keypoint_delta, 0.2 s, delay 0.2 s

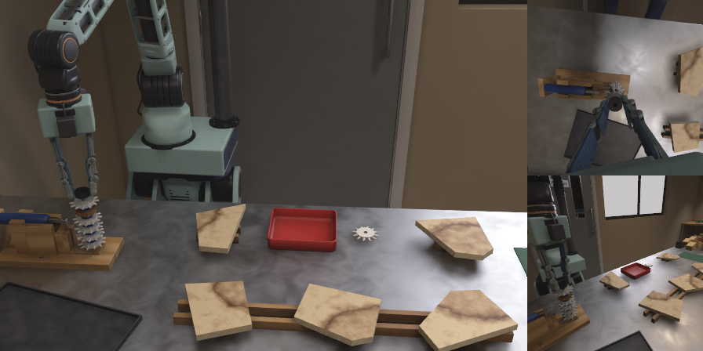R -380 566 1003, 0 100 -1, 96 0 27, 30. Camera 743, -1 48 88, 100 2 0

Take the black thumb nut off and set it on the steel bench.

R500500500529500508471500492
